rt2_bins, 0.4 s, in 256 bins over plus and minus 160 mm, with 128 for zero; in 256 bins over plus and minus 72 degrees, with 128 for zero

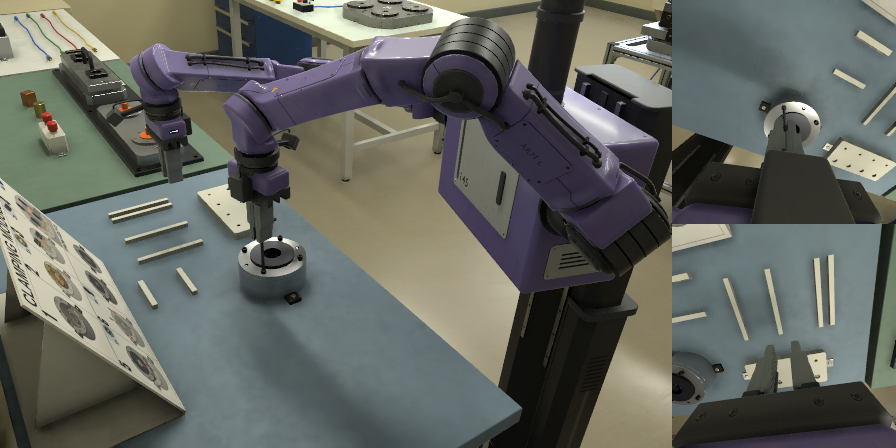R 629 -324 124, -1 -1 -100, 32 -95 0, 22. L 491 -54 136, 0 0 -100, 55 -84 0, 4. Base. Camera 593 786 680, -22 -82 -53, -97 25 2

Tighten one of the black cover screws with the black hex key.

0 128 128 128 128 128 128 196 128 127 128 128 128 40 255 128 128 128
